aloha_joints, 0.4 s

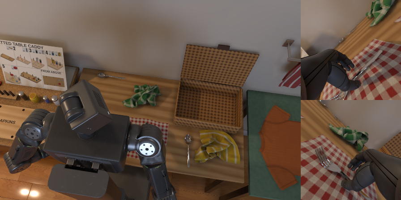R joints -37 19 -23 115 -38 -36 53, 282 -150 24, 20 0 -98, 98 0 20, 33, tips 13 16 105, 18 62 106, 4 62 105, -11 63 102, -23 65 92. L joints -28 35 -36 115 -41 -46 73, 285 169 24, 20 0 -98, -98 0 -20, 33, tips 12 -16 105, 18 -62 106, 3 -62 105, -10 -63 102, -23 -64 92. Torso joints 855. Base. Camera -208 -252 1420, 45 6 -89, 15 -99 1
[-0.495, 0.610, -0.636, 2.016, -0.723, -0.800, 1.276, 0.41, 0.012, -0.016, 0.105, 0.018, -0.062, 0.106, 0.003, -0.062, 0.105, -0.010, -0.063, 0.102, -0.023, -0.064, 0.092, -0.644, 0.333, -0.408, 2.014, -0.671, -0.635, 0.931, 0.41, 0.013, 0.016, 0.105, 0.018, 0.062, 0.106, 0.004, 0.062, 0.105, -0.011, 0.063, 0.102, -0.023, 0.065, 0.092, 0.855, 0.000, 0.000, 0.000]

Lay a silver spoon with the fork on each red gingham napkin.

[-0.475, 0.668, -0.640, 2.152, -0.548, -0.930, 1.156, 0.41, 0.012, -0.016, 0.105, 0.018, -0.062, 0.106, 0.003, -0.062, 0.105, -0.011, -0.063, 0.103, -0.023, -0.064, 0.092, -0.623, 0.392, -0.439, 2.152, -0.521, -0.818, 0.824, 0.41, 0.013, 0.016, 0.105, 0.018, 0.062, 0.106, 0.004, 0.062, 0.105, -0.011, 0.063, 0.102, -0.023, 0.065, 0.092, 0.855, 0.000, 0.000, -0.001]
